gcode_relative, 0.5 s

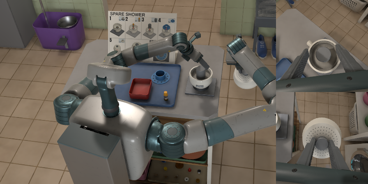R 684 -372 241, 47 -10 -88, 7 -99 15, 37. L 748 -126 173, 47 -26 -85, -48 -88 0, 78. Base. Camera -765 -624 1537, 62 37 -70, 42 -90 -11

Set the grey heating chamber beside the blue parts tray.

T1 G91 G1 X0.0 Y0.0 Z0.0 A0.0 B0.0 C0.0 S27.1
T2 G91 G1 X-0.6 Y-0.5 Z-45.0 A0.0 B0.0 C0.0 S71.6
